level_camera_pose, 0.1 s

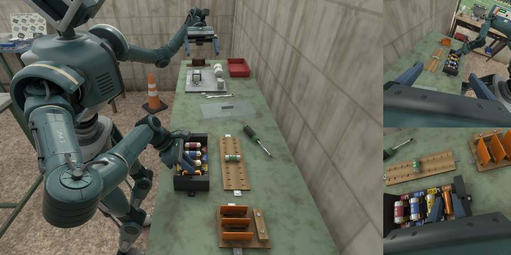R -14 551 504, 59 81 -2, -3 0 -100, 24. L 40 293 898, 9 50 -86, -99 -3 -13, 110. Camera 623, -1 61 80, 100 2 0
R496638376559581498497500400024 L510573474509550414401497487110

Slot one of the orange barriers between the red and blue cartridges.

R503633369558581498497499400023 L510573475
